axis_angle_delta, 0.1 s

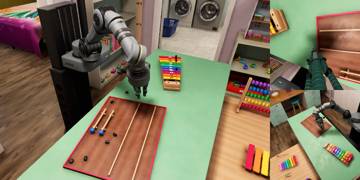R 550 -161 75, -8 39 -92, 76 -58 -31, 21. Base. Camera 877 -885 665, -36 73 -58, 89 46 2

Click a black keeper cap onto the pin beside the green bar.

position: -0.3 -5.5 -0.4; rotation: -0.81 -0.42 0.42 7.2
base: 0.0 0.0 0.0
